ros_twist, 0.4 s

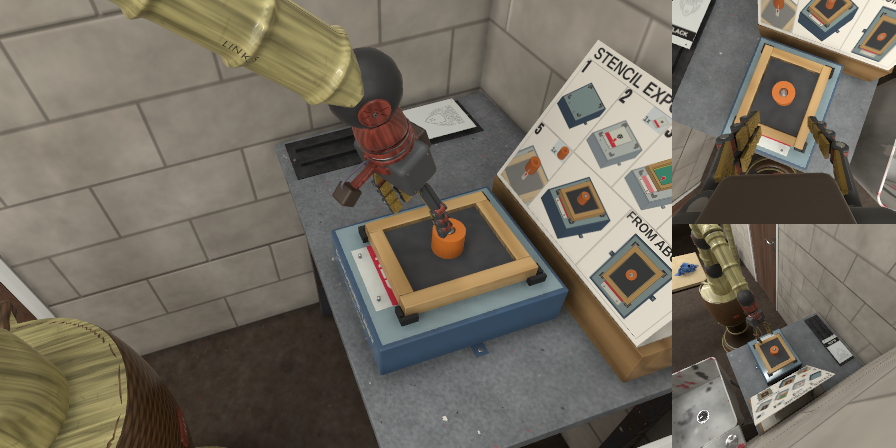R 656 58 258, 34 12 -93, 33 -94 0, 76. Base. Camera 400 -399 800, 18 66 -73, 93 -35 -9

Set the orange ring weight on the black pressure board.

twist: {linear: {x: -0.002, y: -0.002, z: 0.003}, angular: {x: 0.00, y: 0.00, z: 0.00}}
gripper: {position: 0.076}
cmd_vel: {linear: {x: 0.000, y: 0.000}, angular: {z: 0.000}}
